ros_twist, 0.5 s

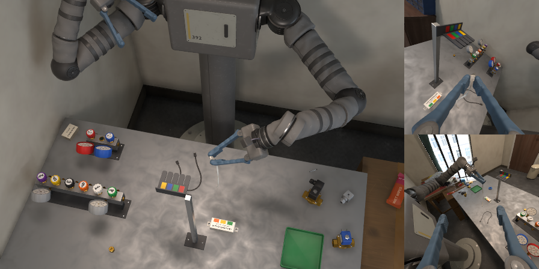R 268 -195 508, 43 74 -51, 86 -52 -3, 124. L 575 106 329, 23 -81 -54, -87 -42 25, 8. Camera 1253 271 1617, -50 -15 -85, -21 98 -5

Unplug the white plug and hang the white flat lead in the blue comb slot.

right_twist: {linear: {x: 0.000, y: 0.000, z: 0.000}, angular: {x: 0.00, y: 0.00, z: 0.00}}
right_gripper: {position: 0.124}
left_twist: {linear: {x: 0.049, y: -0.103, z: 0.066}, angular: {x: -0.39, y: -0.36, z: -0.45}}
left_gripper: {position: 0.000}
